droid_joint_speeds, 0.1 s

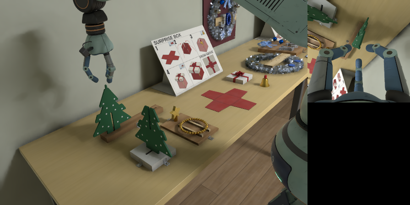R joints 15 40 61 2 69 20, 605 -159 1030, 3 -2 -100, 82 -57 4, 40, tips 0 -28 147, 24 14 147, -24 14 147. Torso joints 282. Base. Camera 273 562 1309, 20 -87 -46, -98 -18 -10

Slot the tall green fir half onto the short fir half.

[0.01, 0.03, -0.05, 0.00, 0.02, -0.01, 0.72, 0.000, 0.000, 0.000, 0.000, 0.000, 0.000, 0.000, 0.000, 0.000, 0.000, 0.000, 0.000, 0.00]
